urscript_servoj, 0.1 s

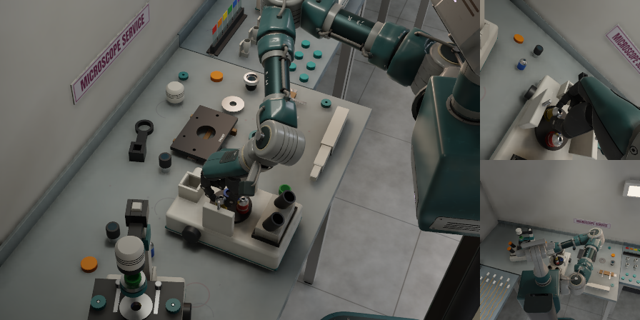R joints 97 28 -109 125 54 -91 118, 455 -25 105, -2 -1 -100, 95 -30 -1, 7, tips 16 31 124, 15 62 125, 7 45 69, -10 42 62, -22 40 56. Torso joints 639. Base. Camera 385 862 1186, 3 -68 -73, -99 -9 5
servoj([1.6989, 0.4945, -1.8988, 2.1883, 0.9420, -1.5955, 2.0617])
rq_move(236)
set_thumb([0.016, 0.031, 0.124])
set_index([0.015, 0.062, 0.125])
set_middle([0.007, 0.045, 0.069])
set_ring([-0.010, 0.042, 0.062])
set_little([-0.022, 0.040, 0.056])
set_torso([0.639])
set_base([0.000, 0.000, 0.0000])

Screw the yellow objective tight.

servoj([1.6988, 0.4933, -1.8981, 2.1869, 0.9432, -1.5950, 2.0620])
rq_move(219)
set_thumb([0.016, 0.027, 0.124])
set_index([0.015, 0.067, 0.125])
set_middle([0.007, 0.045, 0.068])
set_little([-0.021, 0.040, 0.056])
set_base([0.000, 0.000, 0.0002])
